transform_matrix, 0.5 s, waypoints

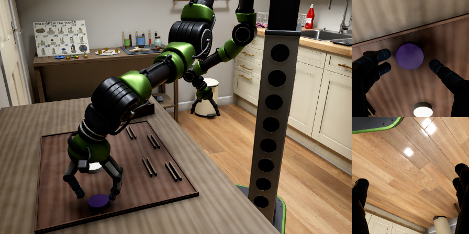R 246 -268 661, -2 -16 -99, 100 -1 -2, 126, tips 0 -75 146, 12 74 147, -12 74 147. L 226 786 867, -3 -2 -100, 93 35 -4, 58, tips 0 38 146, 12 -37 147, -12 -37 147. Base. Camera -155 1281 1308, 32 -86 -39, -94 -35 0
right matrix: 0.011 1.000 -0.019 0.246 0.987 -0.013 -0.158 -0.268 -0.158 -0.017 -0.987 0.661; gripper: 0.126; thumb: 0.000 -0.075 0.146; index: 0.012 0.074 0.147; middle: -0.012 0.074 0.147
left matrix: -0.354 0.935 -0.034 0.226 0.935 0.353 -0.015 0.786 -0.002 -0.037 -0.999 0.867; gripper: 0.058; thumb: 0.000 0.038 0.146; index: 0.012 -0.037 0.147; middle: -0.012 -0.037 0.147
base: 0.000 0.000 0.000

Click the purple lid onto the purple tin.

right matrix: 0.011 1.000 -0.019 0.247 0.987 -0.014 -0.157 -0.268 -0.157 -0.017 -0.987 0.660
left matrix: -0.348 0.937 -0.035 0.226 0.937 0.348 -0.015 0.785 -0.002 -0.038 -0.999 0.845; gripper: 0.059; index: 0.012 -0.038 0.147; middle: -0.012 -0.038 0.147
